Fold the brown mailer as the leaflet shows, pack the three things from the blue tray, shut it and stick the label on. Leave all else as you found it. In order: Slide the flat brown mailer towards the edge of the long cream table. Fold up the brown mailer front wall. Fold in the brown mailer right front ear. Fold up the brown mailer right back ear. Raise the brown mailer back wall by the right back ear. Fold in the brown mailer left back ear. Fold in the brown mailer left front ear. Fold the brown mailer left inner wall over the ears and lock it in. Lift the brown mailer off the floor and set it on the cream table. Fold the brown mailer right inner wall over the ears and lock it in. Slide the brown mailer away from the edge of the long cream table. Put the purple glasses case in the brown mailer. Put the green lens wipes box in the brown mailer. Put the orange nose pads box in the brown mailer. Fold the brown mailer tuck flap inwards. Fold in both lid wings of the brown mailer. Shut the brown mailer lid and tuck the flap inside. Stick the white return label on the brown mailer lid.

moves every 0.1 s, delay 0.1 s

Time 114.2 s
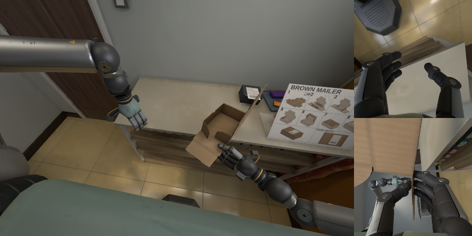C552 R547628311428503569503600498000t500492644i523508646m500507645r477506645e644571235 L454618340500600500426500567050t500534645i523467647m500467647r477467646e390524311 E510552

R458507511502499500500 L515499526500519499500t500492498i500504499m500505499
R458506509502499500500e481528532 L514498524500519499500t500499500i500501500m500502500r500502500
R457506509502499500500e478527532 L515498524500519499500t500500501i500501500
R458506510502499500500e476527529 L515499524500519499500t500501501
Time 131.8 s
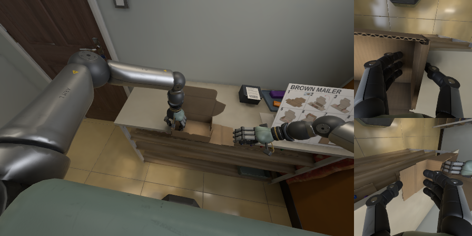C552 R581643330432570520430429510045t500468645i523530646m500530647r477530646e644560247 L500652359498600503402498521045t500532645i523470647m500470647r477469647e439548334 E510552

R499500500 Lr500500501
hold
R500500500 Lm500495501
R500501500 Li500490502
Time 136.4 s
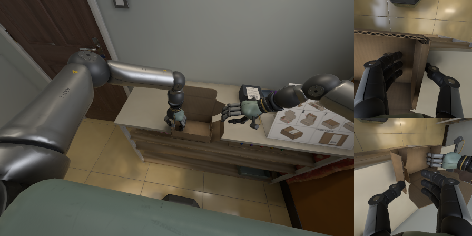C552 R564620344439577519424437512034t500473645i523526647m500525647r477526647e640555262 L500652359499600502402498521045t500532645i523469647m500470647r477469647e439548334 E510552

R521544497
R509536499500500501500
R502514501 Lm500496500
hold
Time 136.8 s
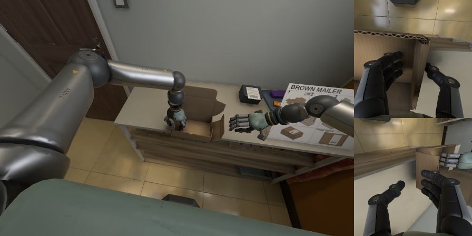C552 R575635342435574519427433511034t500473645i523526646m500525647r477526647e641559257 L501652358499600502402498521045t500532645i523469647m500470647r477469647e439548334 E510552

hold
hold
Li500493502
hold
R498499500 Lm500498501
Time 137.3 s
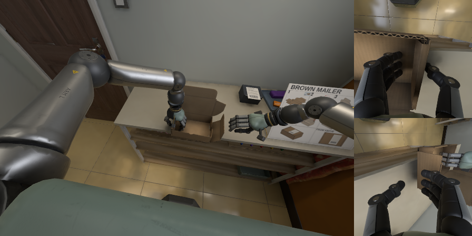C552 R576636342436574519427433511034t500473645i523526646m500525647r477526647e641559257 L501652358499600502402498521046t500532645i523469647m500469647r477469647e439548334 E510552

hold
hold
hold
R486507503 Lm500499501
R473513505 Li500493501
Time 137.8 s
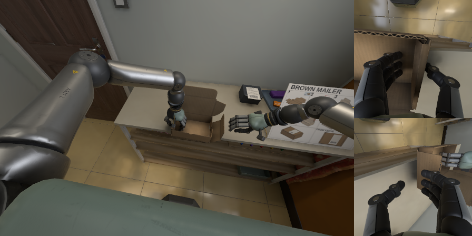C552 R575635342436574520427433511034t500473645i523526646m500525647r477526647e641559257 L501652358499600502402498521046t500532645i523469647m500469647r477469647e439548334 E510552

R466509507500499502500
R465501507501499503500
R465498508501500503500
R465501507
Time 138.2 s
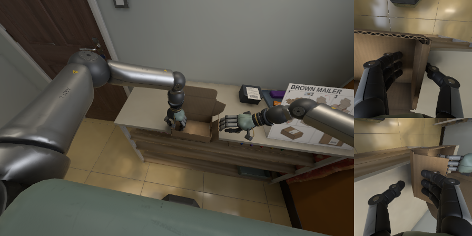C552 R563639344434572519428431510035t500473645i523526646m500525647r477526647e638563263 L501652358499600502402498521046t500532645i523470646m500469646r477470646e439548334 E510552

R469505506499501497500
R473508505498501492500i500500501
R481507502497501487500i500500501e485494526 Li500492502m500499501
R489506500496501484500
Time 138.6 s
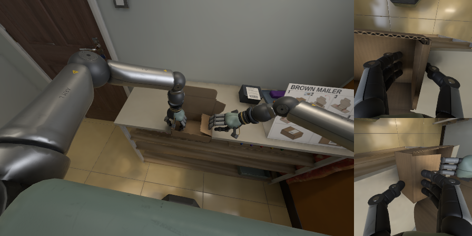C552 R550641347436575519426434512035t500473645i523526646m500525647r477526647e633566271 L501652358499600503402498521046t500532645i523470646m500469646r477470646e439548334 E510552

R494506500496501483500
R495508500496501482500
R495508501496501482500
R495508501495501482500
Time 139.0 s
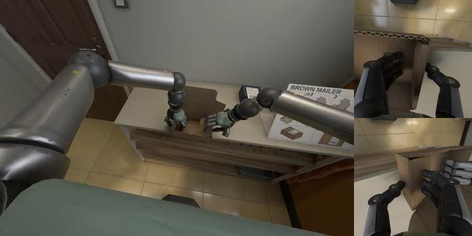C552 R547644347457589515412455516035t500473645i523527647m500526647r477526647e626562283 L501652358499600503402498521046t500532645i523469646m500469646r477470646e439548334 E510552

R496509501495501482500 Lm500500501
R496510501495501482500i500498500
R496511501495501482500e460492531
R496509501495501483500e461488527
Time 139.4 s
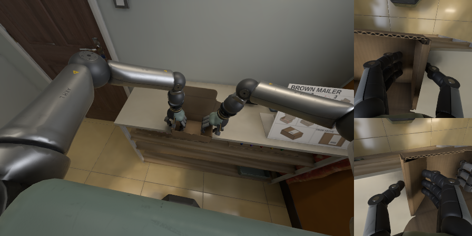C552 R546648348481598508404480519036t500472645i523527647m500526647r477526647e613559296 L501652358499600503402498521046t500532645i523469646m500469646r477470646e439548334 E510552

R498505500497501489500i500498499e474491517
Re490497506
hold
Li500493502m500501501
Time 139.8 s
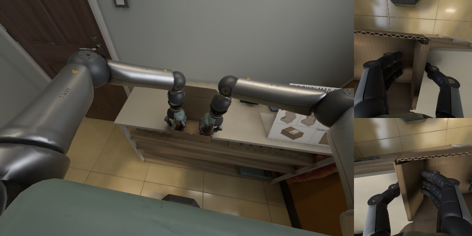C552 R546650348498600504402497521036t500472645i523526647m500526647r477526647e603555303 L501652358499600502402499521046t500532645i523469646m500468647r477470646e440548334 E510552

Ri500499500r500498500
R499501500500500498500i500500501r500495500 Lm500501501
R500502500499500497500e490494506
R501502499499500497500t500506499i500497499m500497499r500498499e490491506
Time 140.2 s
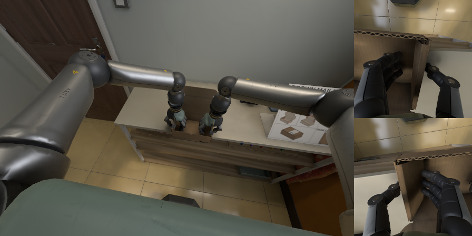C552 R545650348498600504402497521037t500472645i523526647m500526647r477525647e602555303 L501652358499600502402498521046t500532645i523469646m500469647r477470646e439548334 E510552

R502502499e495493503
R502502499t500506499i500497499m500496499r500498499 Lm500502500
R502501499t500505499i500497500r500496500 Li500493502
R502501499t500505499i500496500m500496500r500495500
